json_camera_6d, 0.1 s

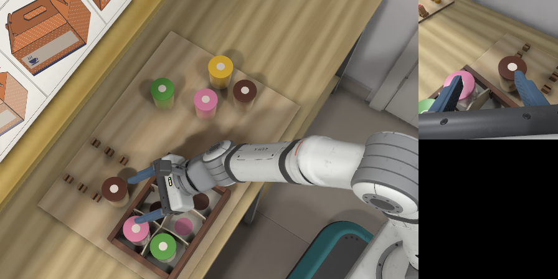R -147 124 1234, -80 36 49, -21 -92 33, 75. Base. Camera 1334, 0 -34 -94
{"arm": {"position": [-0.147, 0.124, 1.234], "rotation": [-0.570, -0.164, -0.805, -0.206, -0.920, 0.334], "gripper": 0.075}, "base": [0.000, 0.000, 0.000]}

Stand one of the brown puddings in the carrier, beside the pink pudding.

{"arm": {"position": [-0.166, 0.095, 1.250], "rotation": [-0.555, -0.164, -0.815, -0.206, -0.923, 0.326], "gripper": 0.075}, "base": [0.000, 0.000, 0.000]}
